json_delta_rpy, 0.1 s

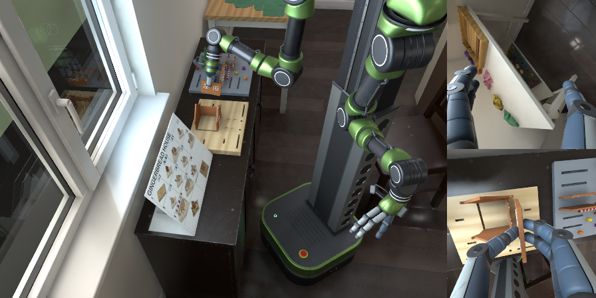R 305 -524 1027, 3 -23 -97, -63 -76 16, 2, tips 0 -10 144, 12 8 146, -12 8 146. L 249 448 1099, 68 10 -73, -74 8 -67, 126, tips 0 75 145, 12 -74 147, -12 -74 147. Base. Camera 852 747 2161, -27 -59 -76, -88 47 -5

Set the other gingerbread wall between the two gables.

{"right": {"position": {"x": 17.6, "y": 14.6, "z": 4.4}, "rotation": {"roll": 2.0, "pitch": 1.7, "yaw": -5.4}, "grip": 0.00}}
